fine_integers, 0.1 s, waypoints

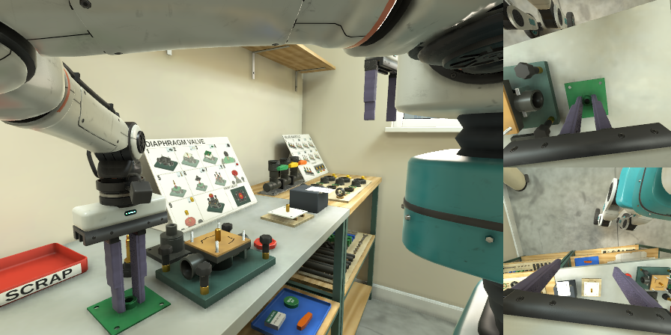R 321 -280 1150, 0 0 -100, 0 100 0, 128. L 459 342 836, 0 0 -100, -13 99 0, 22. Base. Camera 11 480 1113, 73 -67 -13, -68 -73 0
32147,-27991,114969,1,-31414,-22,12800,45896,34218,83638,-1974,31331,-3,2226,0,0,0

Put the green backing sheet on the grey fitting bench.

32197,-27956,114957,1,-31411,-21,12800,45868,34244,83631,-1824,31330,-50,3826,-4,-5,0
